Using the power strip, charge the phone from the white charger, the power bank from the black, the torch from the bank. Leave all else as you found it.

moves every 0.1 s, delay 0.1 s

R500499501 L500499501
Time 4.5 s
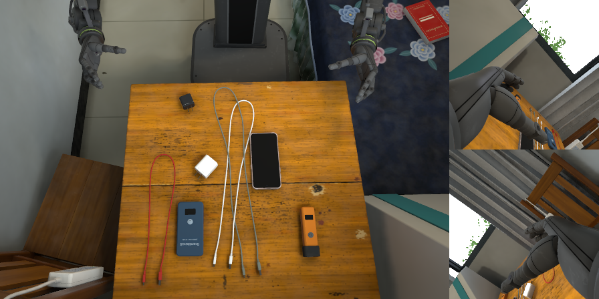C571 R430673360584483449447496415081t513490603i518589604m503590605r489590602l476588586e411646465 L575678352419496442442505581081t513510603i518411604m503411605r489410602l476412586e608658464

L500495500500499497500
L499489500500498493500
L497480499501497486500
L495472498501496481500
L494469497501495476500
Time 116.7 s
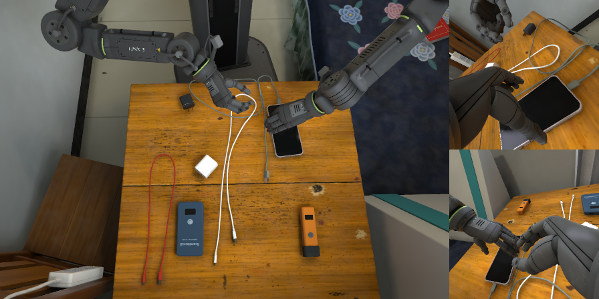C571 R515693348583556509505510401019t513524604i520555605m505555605r491533556l482533549e403668385 L542713341500600506599499514081t512511603i518410604m503410605r490410602l476412586e613634384

R470503494468490504500 L500495500
R470503495468490505500 L500495500
R471503495469490505500 L500495501
R473504496471490505500 L500496501
R475504496473491504500 L500496501
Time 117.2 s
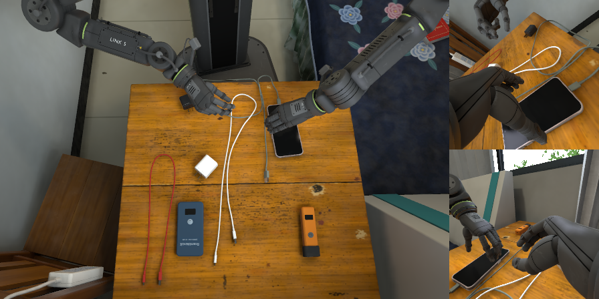C571 R502694344579562494519467408019t513524604i520555605m505555605r491533556l482533549e394662395 L542711341500600506599499514081t512511603i518410604m503410605r490410602l476412586e613633384

R478504497478493504500 L500497501
R482505498483495504500 L500497501
R487504499
hold
hold
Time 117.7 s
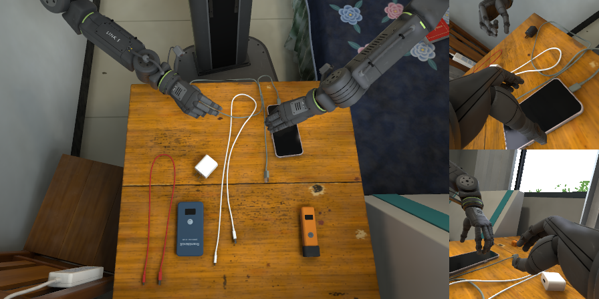C571 R493696342576562482532440426019t513524604i520555605m505555605r491533556l482533549e396669414 L542710341500600506599499514081t512511603i518410604m503410605r490410602l476412586e613632384

R500499500499500500500
hold
hold
R500499501
Re506506507
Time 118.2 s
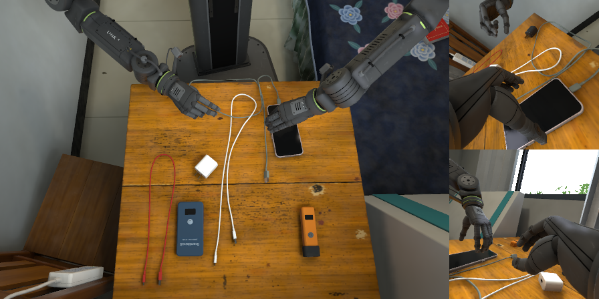C571 R492696342576562481532439427019t513524604i520555605m505555605r491533556l482533549e397670415 L542710341500600506599499514081t512511603i518410604m503410605r490410602l476412586e613632384

Re511511513
Re518517521
Re528524528
R500500501e539529535
Re550532538
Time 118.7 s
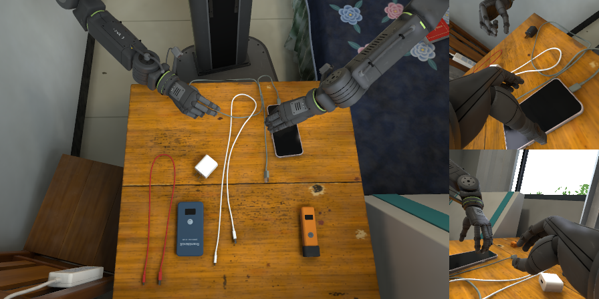C571 R492696342576562481532439428019t513524604i520555605m505555605r491533556l482533549e402674421 L542710341500600506599499514081t512511603i518410604m503410605r490410602l476412586e613632384

Re560532537
Re568531534
Re562524525
hold
hold
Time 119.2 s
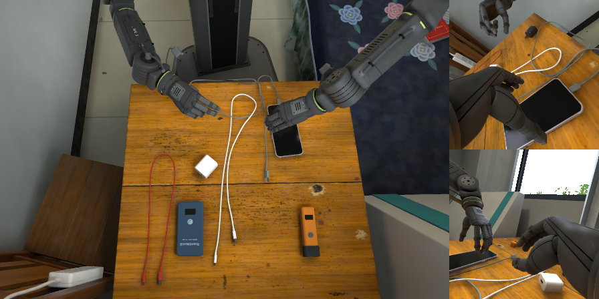C571 R492696342576562481532439428019t513524604i520555605m505555605r491533556l482533549e425687435 L542710341500600506599499514081t512511603i518410604m503410605r490410602l476412586e613632384

hold
hold
hold
hold
B498495503
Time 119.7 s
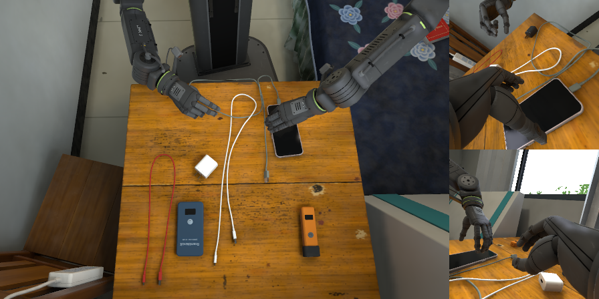C571 R492696342576562481532439427019t513524604i520555605m505555605r491533556l482533549e430688437 L542710341500600506599499514081t512511603i518410604m503410605r490410602l476412586e613632384

B494485508
R498500501 B490473514
B486462520
B482453525
B480446528
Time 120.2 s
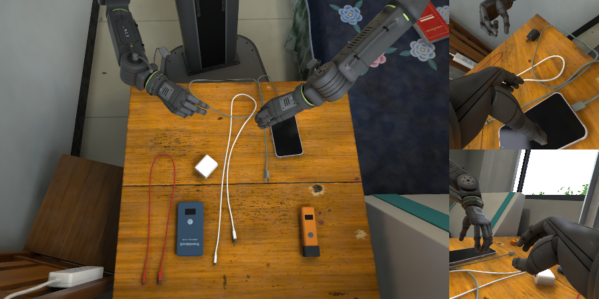C571 R483696343577562485535439429019t513524604i520555605m505555605r491533556l482533549e419688435 L533710345500600506598499519081t512511603i518410604m503410605r490410602l476412586e604632390

B479442530
B479441531
B479442531
B481447529
B483454525
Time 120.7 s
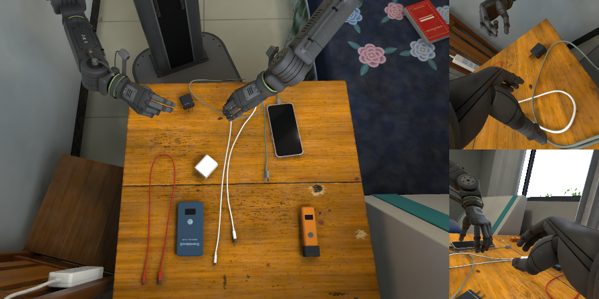C571 R463696345578562493543439433019t513524604i520555605m505555605r491533556l482533549e387688429 L513710351500600506596499529081t512511603i518410604m503410605r490410602l476412586e577632405

B486463519
B490474513
B495487507
hold
hold
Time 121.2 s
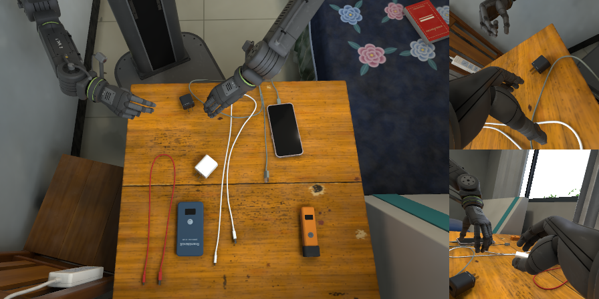C571 R450696344579562498547439436019t513524604i520555605m505555605r491533556l482533549e370688423 L500710354500600506593498536081t512511603i518410604m503410605r490410602l476412586e560632412

hold
hold
hold
hold
hold
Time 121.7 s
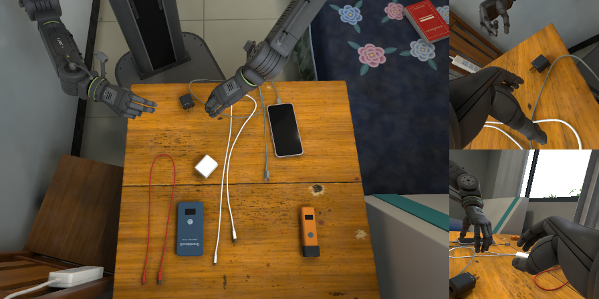C571 R451696345578562498547439436019t513524604i520555605m505555605r491533556l482533549e370688423 L500710354499600506593499536081t512511603i518410604m503410605r490410602l476412586e560632412

hold
Li500501500r500501500
Lm501501500r499517501l501507503
Li501500500m502501500r500544489l503531505
Li502499500r502552464l506551489
